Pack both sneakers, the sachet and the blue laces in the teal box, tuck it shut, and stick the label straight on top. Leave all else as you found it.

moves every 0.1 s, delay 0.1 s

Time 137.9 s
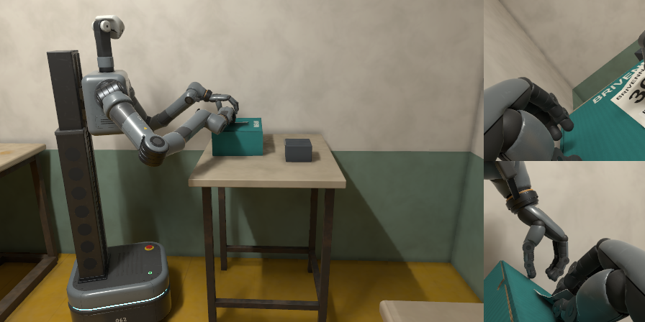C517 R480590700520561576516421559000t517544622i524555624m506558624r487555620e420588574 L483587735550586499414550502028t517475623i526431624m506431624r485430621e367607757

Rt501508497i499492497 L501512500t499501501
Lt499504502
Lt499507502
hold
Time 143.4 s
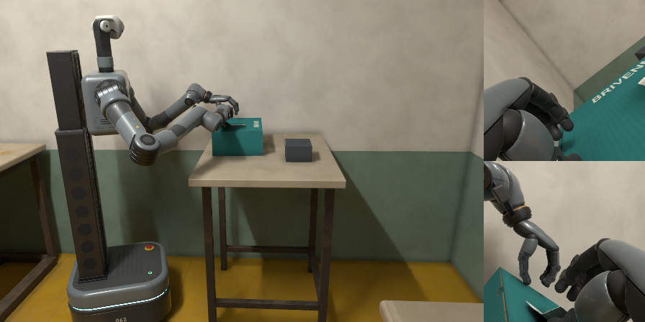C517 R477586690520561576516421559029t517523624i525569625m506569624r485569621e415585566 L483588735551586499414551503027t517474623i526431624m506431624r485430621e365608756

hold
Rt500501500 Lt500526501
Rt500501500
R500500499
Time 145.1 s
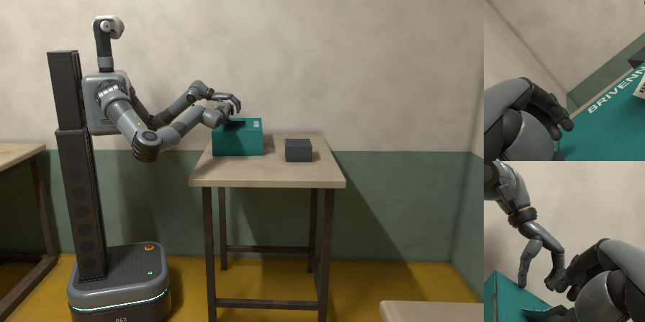C517 R478583692521562576516421559027t517525623i525569625m506569624r485569621e418582566 L486585731548587495413549509048t515495624i526431624m506431624r485430621e372605757

R504501519500503500500 L528503468500514503500t502492500
R503502518500503500500 L527503469500514502500t501488500
R502505513500503500500 L524502472500513502500t501487500
R501508506 L519501478500510501500t501487500
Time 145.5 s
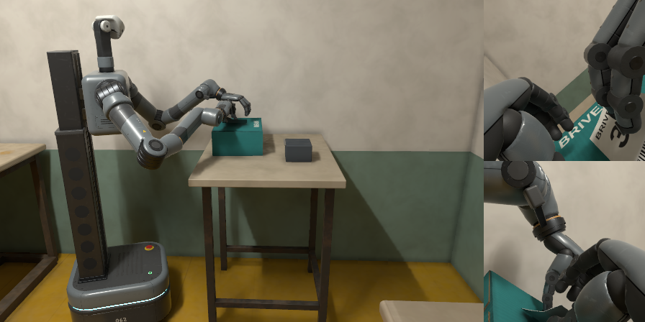C517 R480583701524562575520421559028t517524623i525569625m506569624r485569621e417594579 L499586715541590485415544530041t517488624i526431624m506431624r485430621e388597756

R500508501t500500501 L512500486500507501500t500490500
L505500493
L501499499
R500500501
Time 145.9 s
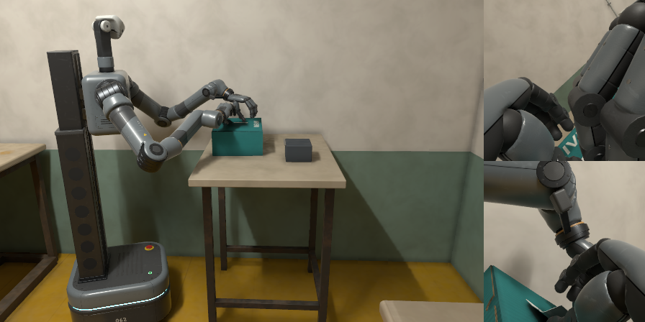C517 R480586702525562574520421559028t517524624i525569625m506569624r485569621e417595579 L503586709538591482417542537030t517477624i526431624m506431624r485430621e392594755

hold
R500500500
hold
R499499499
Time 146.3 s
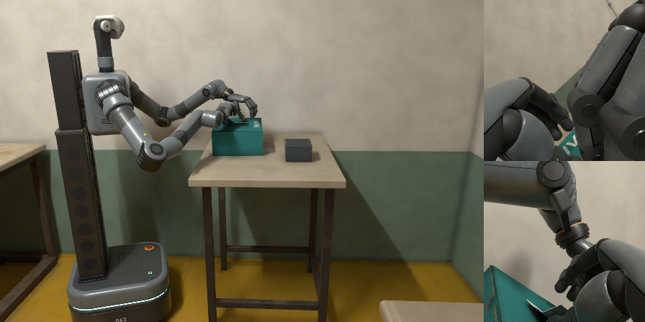C517 R480586702525562574520421559028t517524624i525569625m506569624r485569621e417595579 L503586710538591482417542537029t517476624i526431624m506431624r485430621e391594755

R499499499
Rt501500499
hold
hold
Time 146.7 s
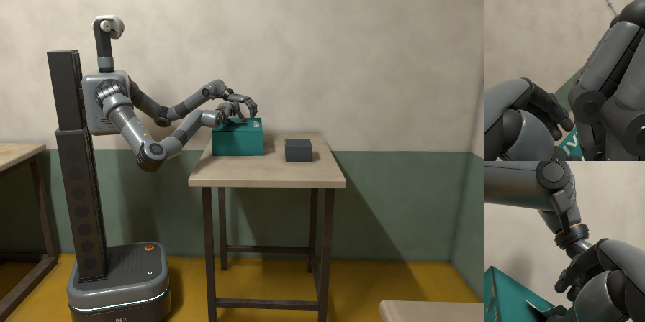C517 R480586702525562574520421559028t517525623i525569625m506569624r485569621e417595579 L503586710538591482417542537029t517476624i526431624m506431624r485430621e391594755

hold
L498504500500499499500
Rt499500500 L497509500500499498500
L497510500
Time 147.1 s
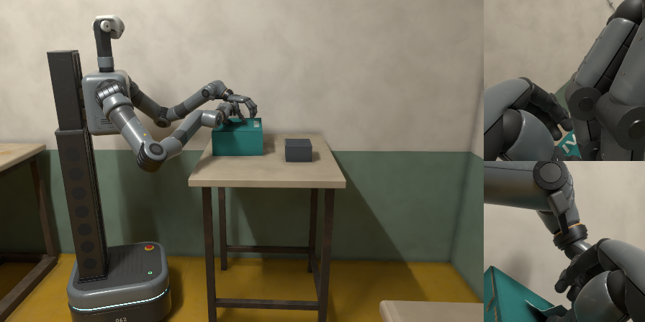C517 R480586702525562574520421559028t517525623i525569625m506569624r485569621e417595579 L503587710540590482418544536028t517475624i526431624m506431624r485430621e390596755

L499510500
Rt500500501 L501510500
hold
Lt500505500
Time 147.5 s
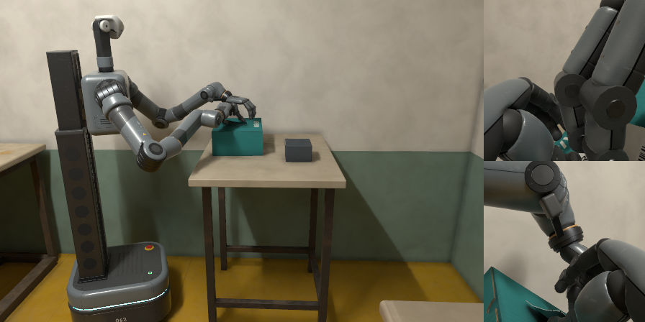C517 R479585702525562574520421559028t516524624i525569625m506569624r485569621e417595579 L502588710541590483418544536024t517472623i526431624m506431624r485430621e389596755

Rt501500500 Lt500506501
R501501500 Lt499507501
R501501499 L502507499t499508502
R501501500
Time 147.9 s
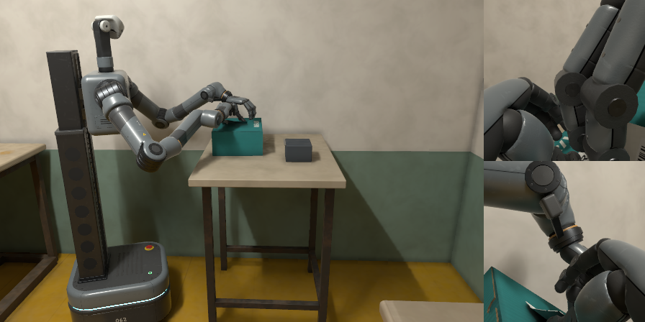C517 R479586702525562574520421559028t516524624i525569625m506569624r485569621e417595579 L502588710540590483418544536025t517472622i526431624m506431624r485430621e389596755

Lt499509502
L502508500t500509502
Lt500510502
R500500499 Lt500510502
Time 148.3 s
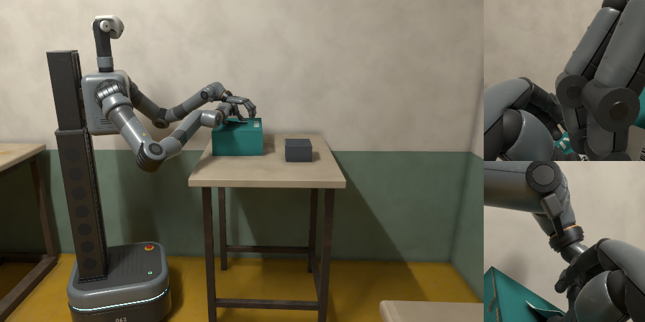C517 R479586702525562574520421559028t517524624i525569625m506569624r485569621e417595579 L502588710541590482418544536025t517473623i526431624m506431624r485430621e389596755

R496500497 Lt500511502
R493500495
R491499494 Lt499511501
R490498493t504501500
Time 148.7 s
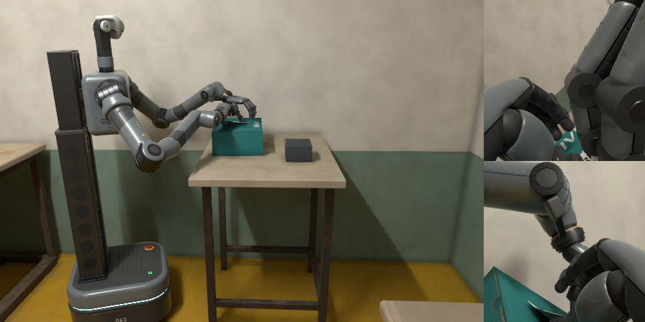C517 R478586701526562574520421559028t514524624i525569625m506569624r485569621e415596578 L502588710540590482418544536027t518474624i526431624m506431624r485430621e389596755

R491498493t505501499 Lt498511501
R492499494t503501500 Lt498512501
R493501495t499500500
R495501497 Lt498513501
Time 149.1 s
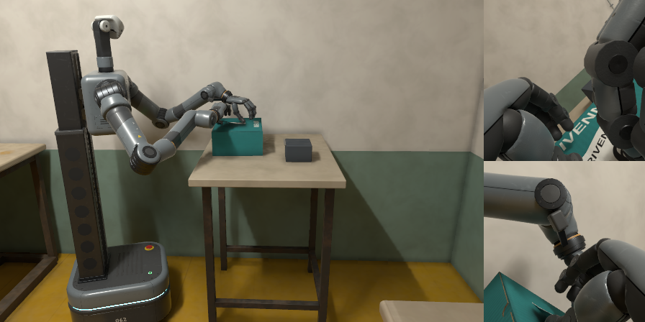C517 R473585698525562574520421558028t518525624i525569625m506569624r485569621e411597575 L502588709541590482418544536027t518474623i526431624m506431624r485430621e389596755

R498501498 Lt497513502
hold
Lt497513502
hold
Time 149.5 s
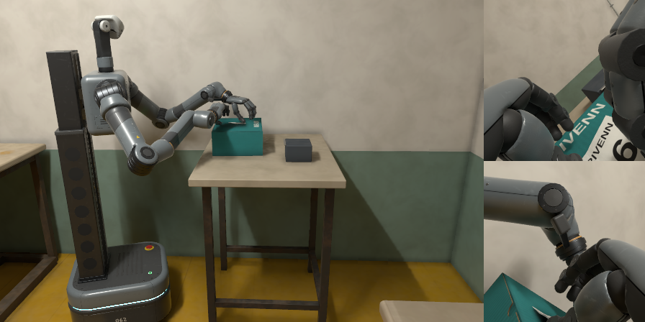C517 R472585697525562574520421559028t517525624i525569625m506569624r485569621e410597574 L502588709541590482418544536027t517474623i526431624m506431624r485430621e389596755

Lt497514501
hold
R503501502 Lt497515501
hold
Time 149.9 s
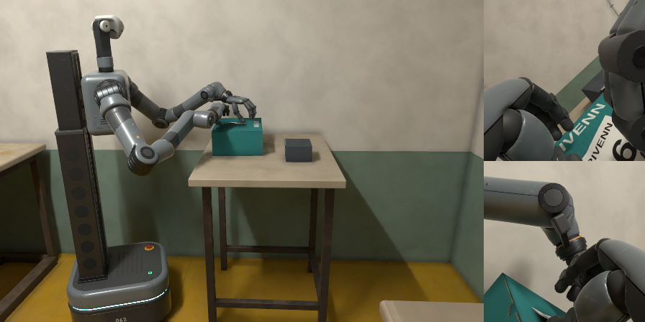C517 R472585697525562574520421559028t517525624i525569625m506569624r485569621e410597574 L502588709541590482418544536027t517474623i526431624m506431624r485430621e389596755

R502502502
hold
Lt497515501
hold
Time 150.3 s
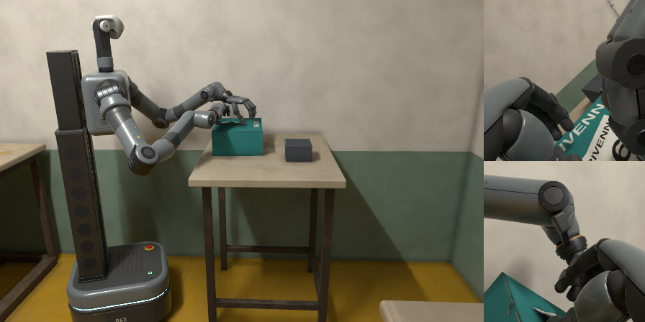C517 R472585697525562574520421558028t517525624i525569625m506569624r485569621e411597575 L502588709541590482418544536027t517474623i526431624m506431624r485430621e389596755

R502499494 Lt497516501
R502497484
R505496477497503501500 Lt496516501
R510496474493508503500
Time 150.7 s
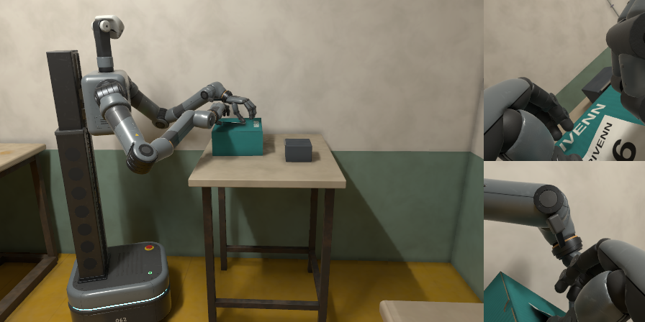C517 R473584691526563573521422559028t517525624i525569625m506569624r485569621e409593569 L502588709541590482418545536028t517475623i526431624m506431624r485430621e389596754

R513496477490510505500
R515497480489510505500
R512502485491509504500 Lt497516501
R509508490494506502500
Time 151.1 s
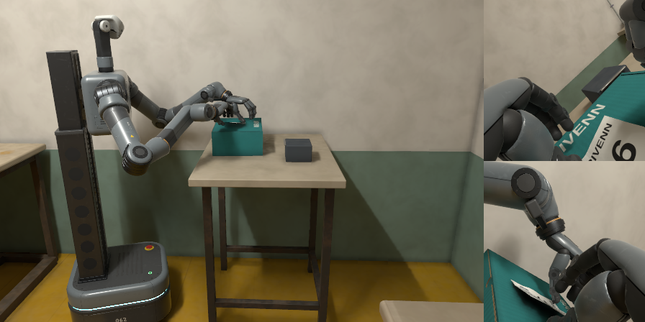C517 R478583682531573561534432565028t517525624i525569625m506569624r485569621e407594569 L502588709541590482418545536028t517475623i526431624m506431624r485430621e389596754

R505512495496503501500
R503514499
R502511500
R501507501
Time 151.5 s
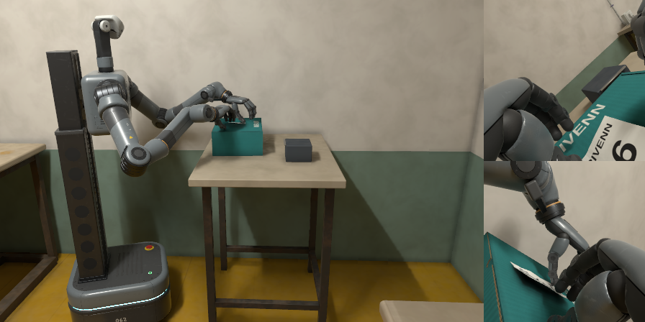C517 R479587680532576556537435567026t517527623i525569625m506569624r485569621e405596569 L502588709541590482418545536028t517475623i526431624m506431624r485430621e389596754

Rt500496501
hold
Rt500494501
L498509502500499501500
Rt500493501 L494509502500498501500
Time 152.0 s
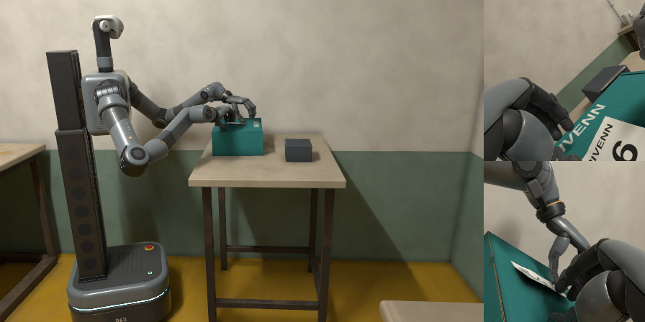C517 R479588680532576556537435567024t517528623i525569625m506569624r485569621e405596569 L502588709541590482418545536028t516475623i526431624m506431624r485430621e389597754

Rt500492501 L492508502500498500500
Rt500492501 L491508501500498500500t500516501
Rt500491501 L490508501500498501500
L490508500500498501500t501516501
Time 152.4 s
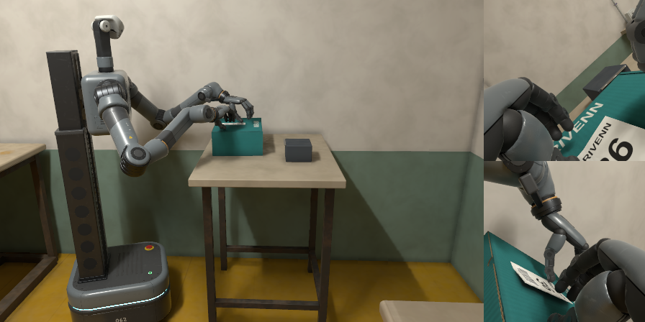C517 R479587680532576556537435567025t517527623i525569625m506569624r485569621e405596569 L499588709542589483417545533028t515475623i526431624m506431624r485430621e386599755

Rt500491502 L494508501500498501500
Rt500490502 Lt502515501
L500508500
hold
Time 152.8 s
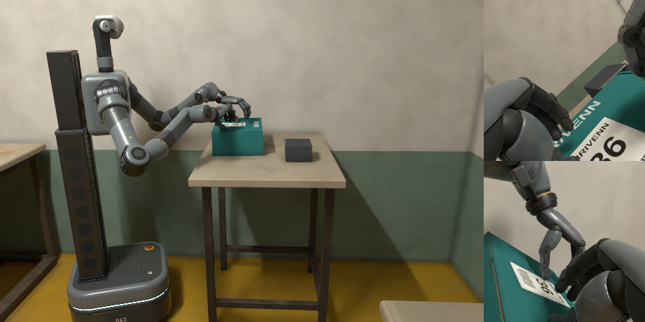C517 R479587680532576556537435567026t517527623i525569625m506569624r485569621e405595569 L496588710543589484417545531029t515476623i526431624m506431624r485430621e384600755

Rt500489502 L500508500t502514501
L494508498500498501500t503514502
L486508496499496500500
Rt500489501 L480508494499495500500t503513502
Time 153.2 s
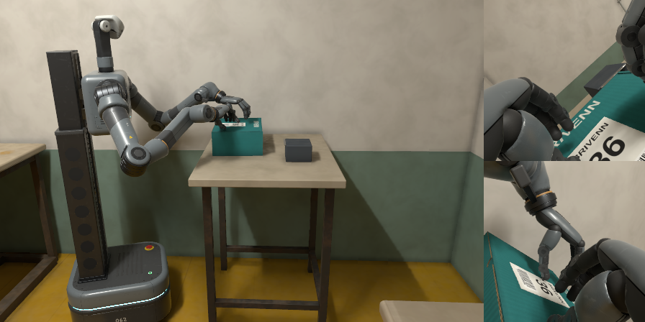C517 R479587680532576556537435567026t517526624i525569625m506569624r485569621e405595569 L495588709543589485416545531029t516476623i526431624m506431624r485430621e384601754

Rt500488501 L477508494499494500500
L476507496500494500500
Rt500487501 L475507498500494500500
L478507495499495500500
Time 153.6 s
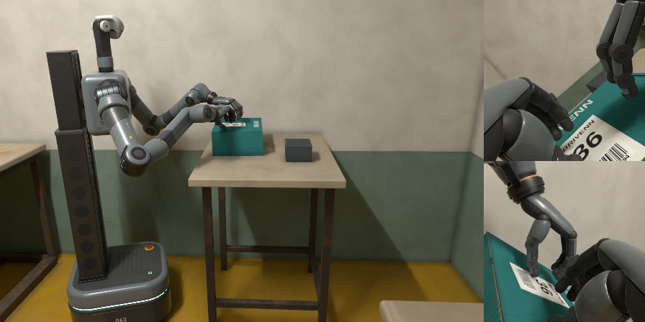C517 R479587680532576556537435567026t517526624i525569625m506569624r485569621e405595569 L485587708546588488415547523028t518475624i526431624m506431624r485430621e376606752

L483507489t500514501
Rt500487501 L491507483500501500500t499514501
L499507478500503499500
Rt501487501 L509506480500504500500
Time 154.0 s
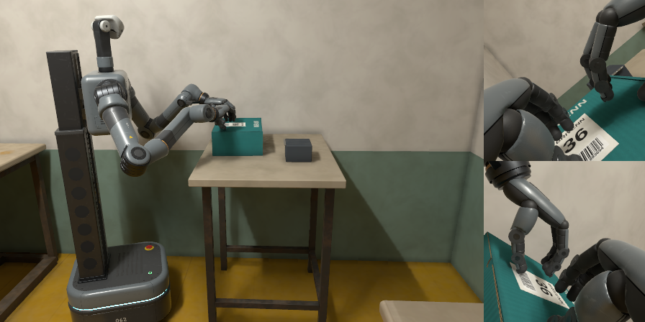C517 R479587680532576556537435567027t517525623i525569625m506569624r485569621e405595569 L478587703548587489415549520029t516476624i526431624m506431624r485430621e372609749

Rt501487501 L520506488500504501500
R502507500 L526507494500504501500t503509501
L528508498499504500500t502505500
Rt501486501 L529508500499504500500t501502500
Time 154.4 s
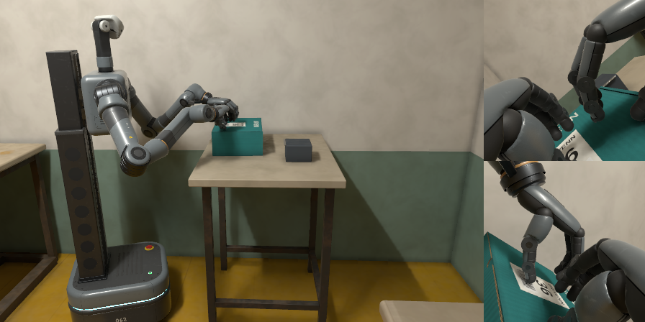C517 R479587680532576556537435567027t517525623i525569625m506569624r485569621e405595569 L485586698547587486417549525036t518483624i526431624m506431624r485430621e379606748

L529507500500504500500t500501500
L529506501500503500500t499500500
L528505501500503499500t498499500
L524505506500503499500t497498500
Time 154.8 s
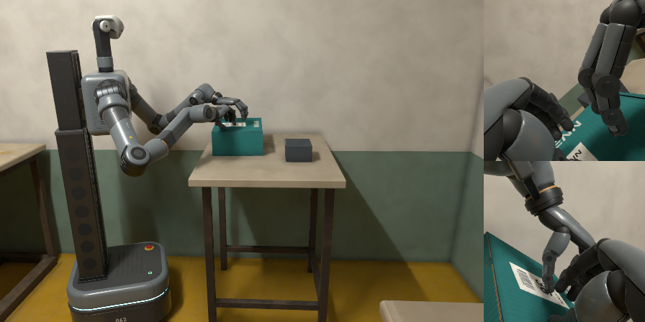C517 R479587680532576556537435566027t517526623i525569625m506569624r485569621e405596569 L496587698546587483418549530034t519482624i526431624m506431624r485430621e387602748

Rt500485502 L518505513t497497500
L510505519500501500500t497498500
L504504520t498499500
Rt499484501 L502503515
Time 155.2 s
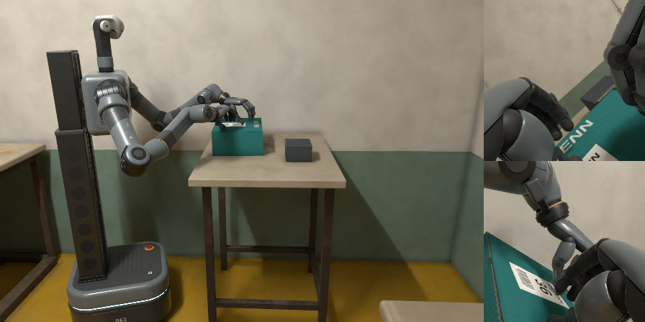C517 R479587680532576556537435566027t518526623i525569625m506569624r485569621e405596569 L501587702545587482419549532029t517476624i526431624m506431624r485430621e389599751

L501503507
hold
hold
R500498500 L501492501
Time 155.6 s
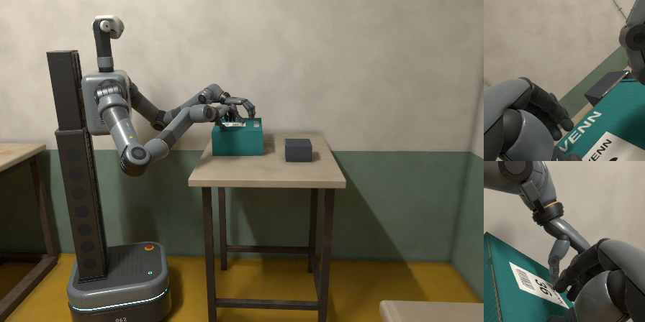C517 R479587680532576556537435566027t518525623i525569625m506569624r485569621e405595569 L502588706545587482419549532027t517474623i526431624m506431624r485430621e388599753

R501487499t499484501 L500480501
R504473493 L494465500500498500500t500501500
R507463485t499497501 L487457499500496501500t501499500
R509462476t500510500e508475483 L479453499501494503500
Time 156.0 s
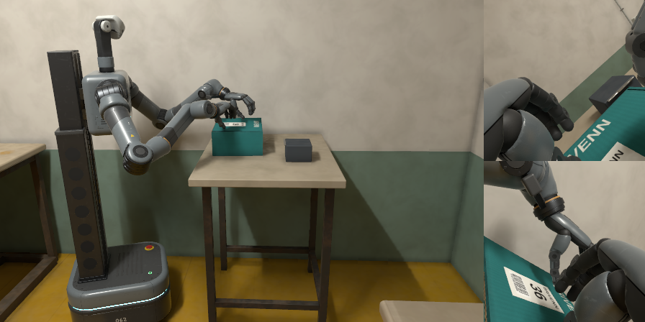C517 R480579678532577556538436567042t517511624i525569625m506569624r485569621e409590566 L500577706545587483418549530029t516476624i526431624m506431624r485430621e391595754

R513464469t500513499 L474454499502493503500
R515467467t500511499 L474457499502493503500
R516467466t500506499 L475460499501493503500
R515469468 L480469500501494503500
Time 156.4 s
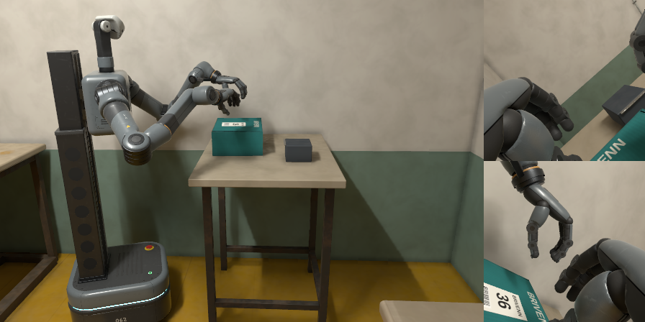C517 R486564665532576556537435567030t516523624i525569625m506569624r485569621e410578558 L489558706543589489414545523028t517475624i526431624m506431624r485430621e397589754

R513472471 L487480500501496502500
R510478478 L494490500
R507485486 L498497500500500501500
R504492493
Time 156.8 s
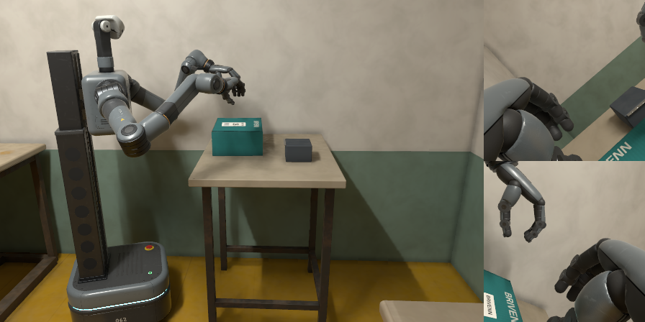C517 R490553654532576556537435566028t517524624i525569625m506569624r485569621e409573555 L484551706542590492412543518028t517475624i526431624m506431624r485430621e400586754

hold
hold
hold
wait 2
R498500500
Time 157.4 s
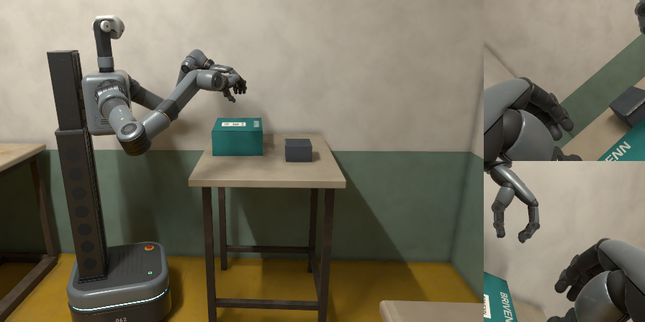C517 R491551652532576556537435567028t517524624i525569625m506569624r485569621e410572555 L484551706541591491411542519028t517475624i526431624m506431624r485430621e400586754

hold
hold
hold
hold
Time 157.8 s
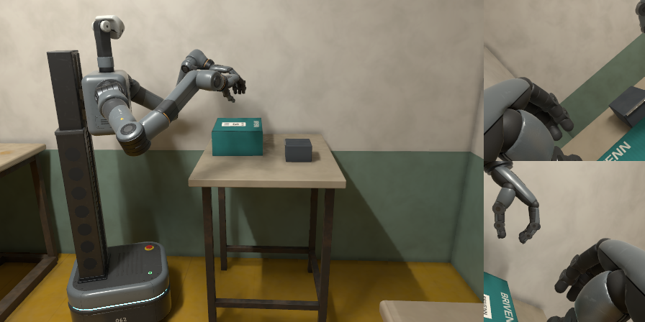C517 R490551652532576556537435567028t517524624i525569625m506569624r485569621e410572555 L484551706541591491411542519028t517475624i526431624m506431624r485430621e400586754

hold
hold
hold
hold
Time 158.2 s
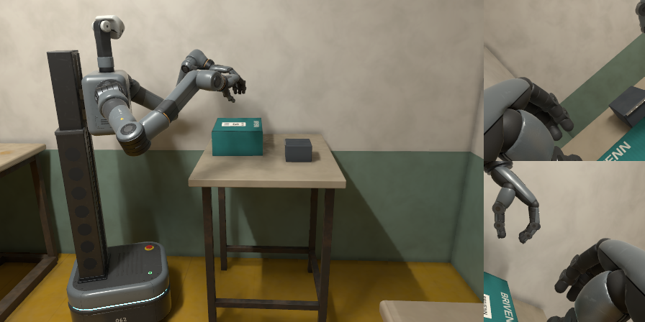C517 R491551652532576556537435567028t517524624i525569625m506569624r485569621e410572555 L484551706541591491411542519028t517475624i526431624m506431624r485430621e400586754

hold
hold
hold
hold
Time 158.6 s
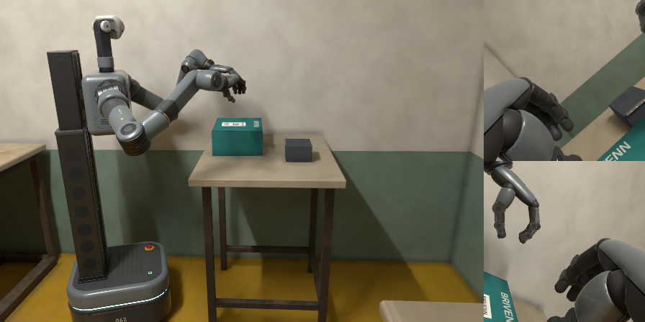C517 R491551652532576556537435567028t517524624i525569625m506569624r485569621e410572555 L484551706541591491411542519028t517475624i526431624m506431624r485430621e400586754

done
